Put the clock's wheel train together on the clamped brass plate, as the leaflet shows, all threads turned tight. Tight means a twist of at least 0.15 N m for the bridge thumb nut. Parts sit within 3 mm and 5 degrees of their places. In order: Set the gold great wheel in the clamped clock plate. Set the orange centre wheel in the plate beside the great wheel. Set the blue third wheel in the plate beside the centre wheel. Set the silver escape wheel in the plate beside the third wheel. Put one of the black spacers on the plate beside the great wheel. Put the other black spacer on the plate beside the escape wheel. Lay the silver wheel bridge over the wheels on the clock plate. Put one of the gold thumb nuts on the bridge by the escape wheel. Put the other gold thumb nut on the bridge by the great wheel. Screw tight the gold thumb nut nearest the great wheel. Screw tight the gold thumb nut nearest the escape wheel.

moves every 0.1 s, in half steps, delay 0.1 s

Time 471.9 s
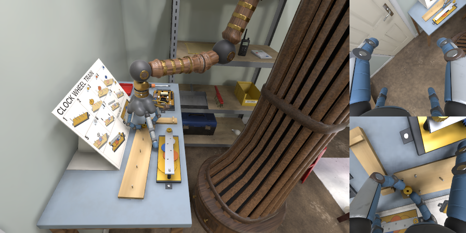C538 R471641407500600500411500454023t500479663i646500658m500522663r356500660e561565460 L579499247449586497492498600195t500610679i610500679m500390679r390500679e672522272

Rt500505500m500495500
R504502502500498500500t500500499m500499499
Rt500501498i499500501m500496497r499500499
Rt500503497i495500504m500493495r503500502
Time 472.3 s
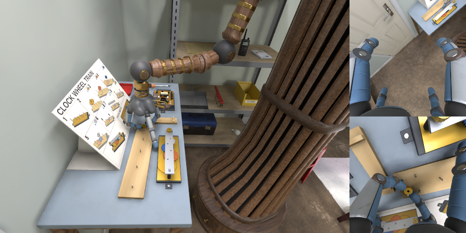C538 R471641407500600500411500454020t500481662i646500658m500520663r357500660e561565460 L579499247449586497492498600195t500610679i610500679m500390679r390500679e672522272

R502498503t500505497i492500507m501492495r507500506
R502490503i492500506r508500506
R502466503t500503498i492500506m500495497r506500504
R501442502t500502499i492500506m500497499
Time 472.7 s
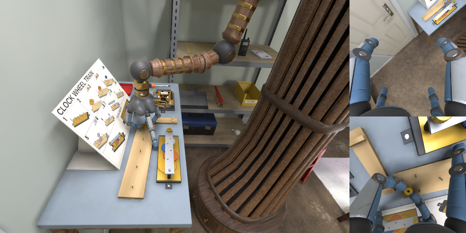C538 R471638407500600500411500454018t500481662i636500666m500519662r367500668e561565460 L579499247449586497492498600195t500610679i610500679m500390679r390500679e672522272

R502418499i492500505r504500502
R506406491498500501500r504500503
R518418467491498511500t500503498i496500502m500495497r506500503
R533438442486494522500i494500504m500494496r506500503
